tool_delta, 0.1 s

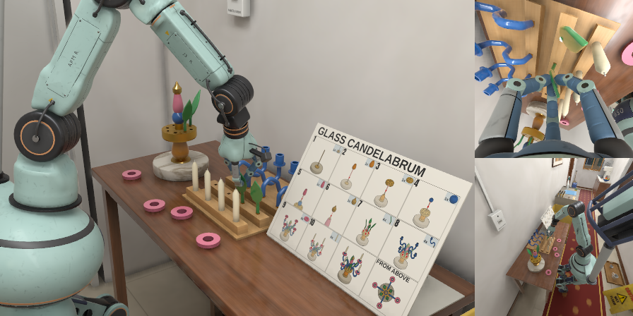R 4 556 1222, 7 95 30, -95 16 -28, 4, tips 0 -12 145, 8 5 147, -7 0 146. Base. Camera 669, 0 38 93, 100 1 0

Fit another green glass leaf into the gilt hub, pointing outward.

R500500500500500500512t500517490i472484478m525489480 B500500500
